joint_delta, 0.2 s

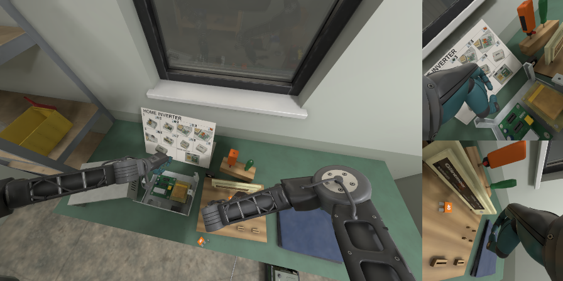R joints 79 9 -125 114 55 -115 115, 322 -131 140, -17 -65 -74, 97 -26 0, 0, tips 18 35 107, 19 54 108, 7 44 67, -10 42 60. L joints 73 81 -106 129 33 -39 53, 416 276 172, 0 1 -100, -94 35 0, 6, tips 18 -32 106, 18 -62 108, 7 -43 74, -10 -40 66. Torso joints 477. Base. Head 11 59. Camera 227 13 826, 51 10 -86, 20 -98 0

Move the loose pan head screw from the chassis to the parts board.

R495498496494496503501500t500503498i501497498m500500500r500500500 L500500500500499501501501t500500500i500500500m500500500r500500500 B500500501 E500500
